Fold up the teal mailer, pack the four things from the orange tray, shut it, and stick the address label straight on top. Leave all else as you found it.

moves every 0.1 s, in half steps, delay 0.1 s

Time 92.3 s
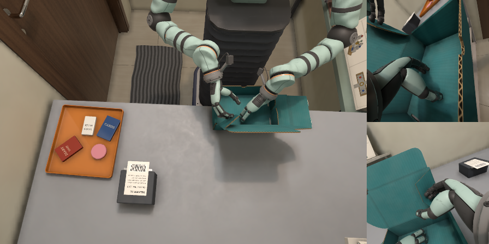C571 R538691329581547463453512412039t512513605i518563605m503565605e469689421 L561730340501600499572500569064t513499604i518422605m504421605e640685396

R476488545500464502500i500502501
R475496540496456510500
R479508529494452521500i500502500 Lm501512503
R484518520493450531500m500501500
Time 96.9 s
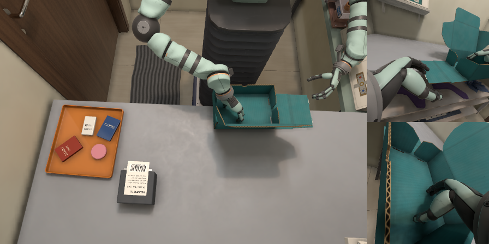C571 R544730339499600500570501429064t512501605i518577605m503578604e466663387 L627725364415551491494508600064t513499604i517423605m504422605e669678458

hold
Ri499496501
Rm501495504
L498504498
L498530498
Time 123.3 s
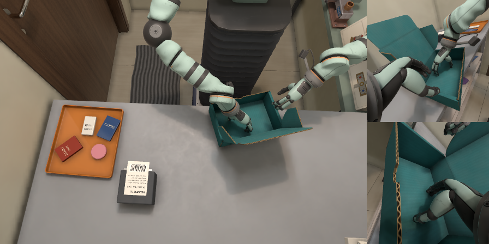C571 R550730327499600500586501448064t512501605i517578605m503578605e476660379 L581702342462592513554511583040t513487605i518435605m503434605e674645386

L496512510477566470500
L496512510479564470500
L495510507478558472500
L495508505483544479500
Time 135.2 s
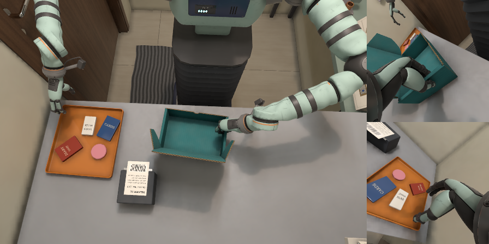C571 R395695336500600500469500405064t512501605i517578605m504578605e391643431 L535718317501600500600499495003t513470604i518455605m508453605e620646339

Lt507464478m497515491e505522509
Le511558520
Le511582530
Lm501513493e504592533
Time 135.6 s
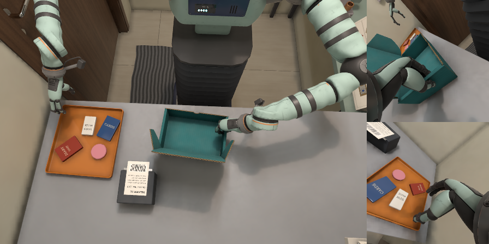C571 R395695336500600500469500405064t512501605i517578605m504578605e391643431 L535718317501600500600499495003t512470604i518455605m503453605e622657343

Le496590536
Le485592540
Lt508464478m497515491e474590542
Le464590545
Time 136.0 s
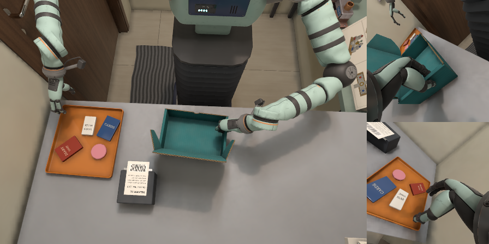C571 R395695336500600500469500405064t512501605i517578605m504578605e391642431 L535718317501600500600499495003t513470604i518455605m507453605e619677352

Le451588546
Lm499514492e439580546
Le436566542
hold
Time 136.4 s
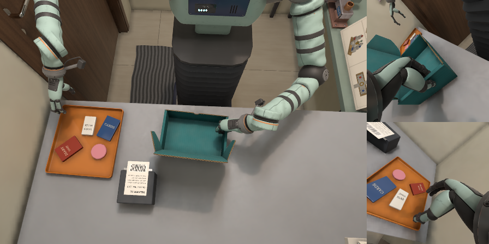C571 R395695336500600500469500405064t512501605i517578605m504578605e391642431 L535718317500600500600500495003t513470604i518455605m505453605e607694362

Le485512506
hold
L502496502
Rt500499500i500501500m500501500 Lt508465479
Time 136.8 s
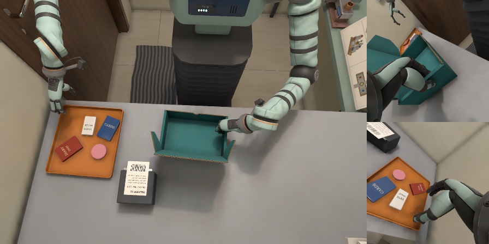C571 R395695336500600500469500405064t512501605i517578605m504578605e391642431 L535718317501600500600499495003t513470604i518455605m505453605e605696363

R511502498500486500500t500497500i500502500m500502500 Lt504482493i499511495m499506497
R522510488500464500500 Lt499500500i500499500m500500501
R528514480498452500500 Lt500501500m500499500
R530516479498448500500e498518473 Lt500501500i499499500m501499500
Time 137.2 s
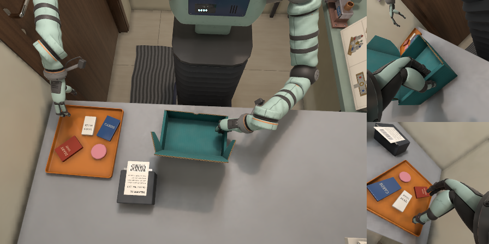C571 R399697333500600500492500400068t512499605i517579605m504579605e391643429 L535718317501600500600499495007t513472605i518453605m505452606e605696363

R532518479500448500500e498524473 Lt500501499i500498499m500498499
R532518479500448500500 Lt501502499i500497499m500497499
R532516479500448500500 L502480502500506500500t500508500i500490500m500491500
R530516479500448500500 L501452506500512502500t500512500i500486500m499486500
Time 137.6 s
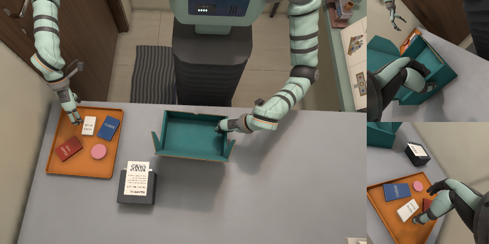C571 R406702328500600501531501405069t512498605i517579605m504579605e390649421 L535717317501600500600499493015t513476604i518449605m506448605e606695362

R530516479498448500500 L512440502508504503500t500515500i500483500m499483500
R532516481498448500500 L529444497519486505500t500515500i500484500m498484500
R534516481500448500500 L540454493525470508500t500510500m499490500
R534518479500448500500 L546464490529460509500e535488506
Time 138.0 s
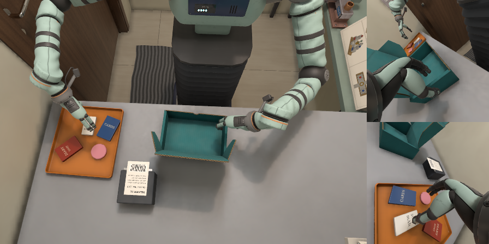C571 R411706324500600500562500422069t512498605i517579605m504580605e392656414 L538706317497600509600503499048t513491604i518431605m504430605e610689358

R532522479498450500500 L551472488531454509500
R530528479498450500500 L551474486531454507500
R525540484500458500500 L547474486533454510500
R518554491500470502500 L540476482531454511500
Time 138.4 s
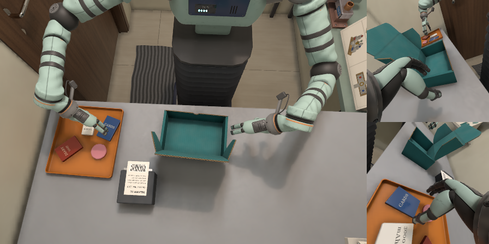C571 R418714318501600500589499454069t512498605i517579605m504580605e397667399 L550699314482593531592505538054t513494604i518428605m504427605e621686361

R511546496500482502500 L532478477528454513500
R506526499500492500500 L523482473528456515500e510502512
R504510501 L512486468527456519500e496510510
R502502502 L501488462525454521500e491514507
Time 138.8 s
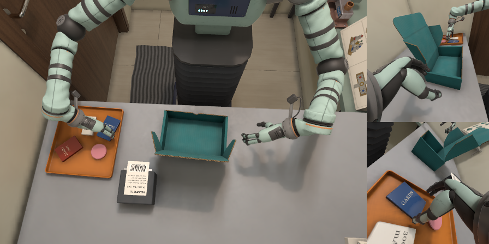C571 R420721317501600500592499462069t512498605i517579605m504580605e400671396 L554695307459582541573503568054t513494604i518428605m504427605e624686364

R500498502500500502500 L491492456525454522500e483518505
L484494453522456524500
L480494452520456524500
L480496452520454524500
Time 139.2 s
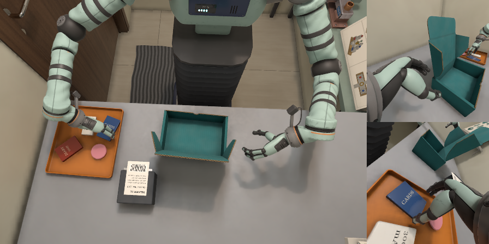C571 R420722317500600500592500462069t512498605i517579605m504580605e400671396 L550693296433565536546499589054t513494604i518428605m504427605e620689364

L481496456518456523500
L482496460519458521500
L485494471513468517500
L491496484507482509500
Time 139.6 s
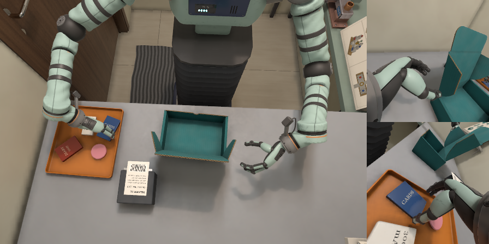C571 R420722317500600500592500462069t512498605i517579605m504580605e400671396 L545692287415549521518490598054t513494604i518428605m504427605e615693365

L497498493501492504500
hold
L502496502
hold
hold
